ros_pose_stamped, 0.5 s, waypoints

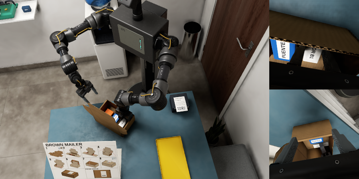R 543 -55 136, -4 42 -91, -100 -9 0, 80. L 517 197 22, 17 1 -98, -7 100 0, 39. Base. Camera 939 749 1489, -39 -37 -84, -61 79 -7
right_pose: {position: {x: 0.5435, y: -0.0546, z: 0.1364}, orientation: {x: -0.721, y: 0.658, z: 0.158, w: 0.145}}
right_gripper: {position: 0.0799}
left_pose: {position: {x: 0.5174, y: 0.1967, z: 0.0219}, orientation: {x: -0.036, y: 0.996, z: 0.004, w: 0.087}}
left_gripper: {position: 0.0390}
base: {forward: 0.0000, left: 0.0000, turn_left: 0.000}

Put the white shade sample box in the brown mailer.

right_pose: {position: {x: 0.5432, y: -0.0546, z: 0.1365}, orientation: {x: -0.721, y: 0.658, z: 0.158, w: 0.145}}
left_pose: {position: {x: 0.5176, y: 0.1969, z: 0.0194}, orientation: {x: -0.036, y: 0.995, z: 0.004, w: 0.088}}
left_gripper: {position: 0.0010}
